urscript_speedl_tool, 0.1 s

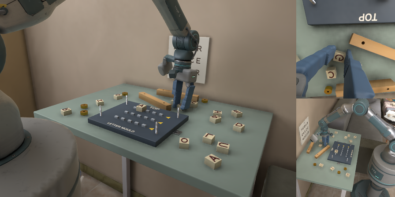R 121 295 791, -7 100 -5, -61 0 79, 28. Base. Camera 311, 1 32 95, 100 -2 0

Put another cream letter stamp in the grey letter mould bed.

speedl(in_tool([0.009, 0.004, -0.079, 0.01, 0.00, -0.09]), a=5)
rq_move(209)
set_base([0.000, 0.000, 0.00])
